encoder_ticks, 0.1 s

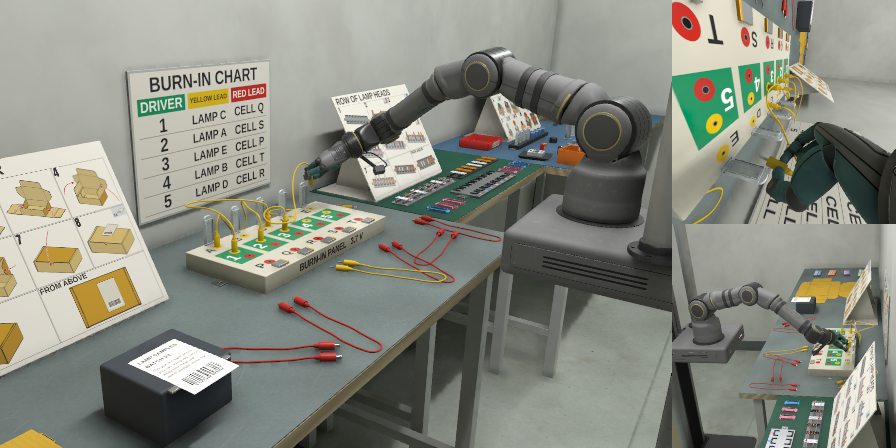R joints 9 66 -7 59 -92 -53 7, 709 -1 110, 76 5 -65, 2 99 11, 2, tips 16 28 91, 15 47 92, 6 38 52. Torso joints 585. Base. Camera -141 1209 499, 51 -80 -32, -84 -54 2
2151,2802,1966,2720,1005,1440,2133,2,16,28,91,15,47,92,6,38,52,585,0,0,2048

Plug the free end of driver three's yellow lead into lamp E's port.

2175,2852,1998,2710,1059,1442,2018,0,17,39,85,18,36,85,5,38,52,585,0,0,2048
